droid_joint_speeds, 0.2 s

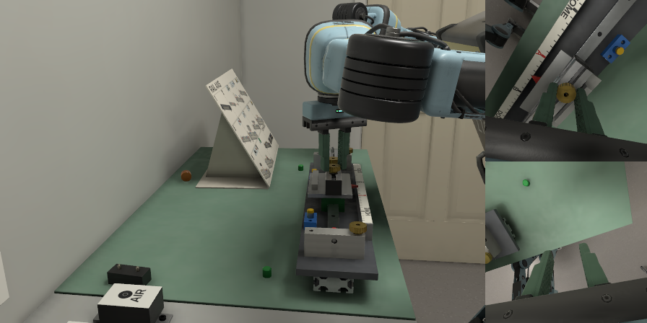R joints 120 79 -73 124 -77 108 54, 370 -380 1067, 0 0 -100, -13 -99 0, 36. L joints 123 29 -90 115 -82 91 -160, 412 81 1002, 0 0 -100, 91 41 0, 25. Torso joints 425. Base. Camera 428 964 1268, 17 -94 -28, -98 -17 -3

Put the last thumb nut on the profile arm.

[0.00, 0.00, 0.00, 0.00, 0.00, 0.00, 0.00, 0.67, 0.00, 0.00, 0.00, -0.01, 0.00, 0.00, -0.03, 1.00, 0.000, 0.000, 0.000, 0.00]
